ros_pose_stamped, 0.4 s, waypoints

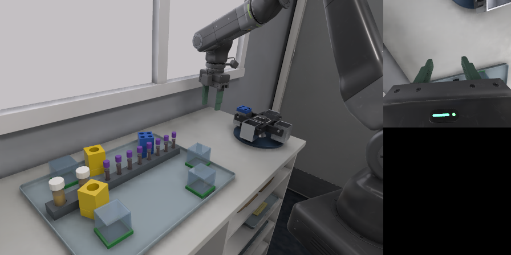R 618 115 967, 0 0 -100, -97 -24 0, 60. Base. Camera -130 561 1264, 81 -41 -42, -41 -91 8
pose: {position: {x: 0.6175, y: 0.1147, z: 0.9665}, orientation: {x: 0.788, y: -0.616, z: 0.001, w: 0.002}}
gripper: {position: 0.0601}
base: {forward: 0.0000, left: 0.0000, turn_left: 0.000}

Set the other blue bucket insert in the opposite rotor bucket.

pose: {position: {x: 0.5898, y: 0.2635, z: 0.9574}, orientation: {x: 0.707, y: -0.708, z: 0.002, w: 0.001}}
base: {forward: 0.0000, left: -0.0001, turn_left: 0.000}
